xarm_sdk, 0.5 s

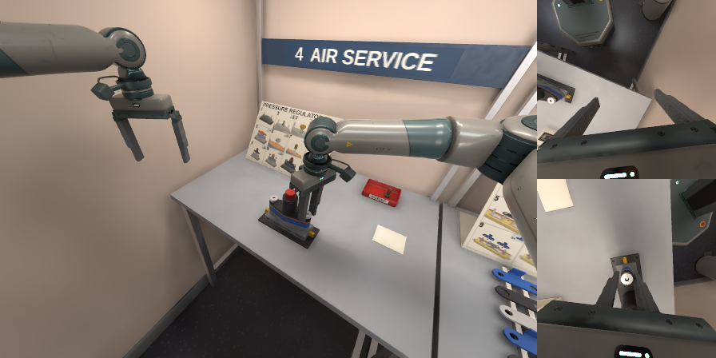R 570 -84 950, 0 1 -100, -63 78 0, 34. L 611 344 1112, 0 0 -100, 0 100 0, 128. Base. Camera 143 7 1403, 80 5 -60, 7 -100 0
right.set_servo_cartesian([570.2, -83.8, 949.8, 179.8, 0.3, -140.9])
right.set_gripper_position(224)
left.set_servo_cartesian([610.8, 343.7, 1111.9, -179.9, -0.1, -180.0])
left.set_gripper_position(850)
base.move(0.0, 0.0, 0.0)

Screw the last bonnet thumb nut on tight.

right.set_servo_cartesian([569.6, -83.6, 950.2, 179.8, 0.2, -209.6])
right.set_gripper_position(0)
left.set_servo_cartesian([610.8, 343.8, 1111.9, -180.0, -0.1, -180.0])
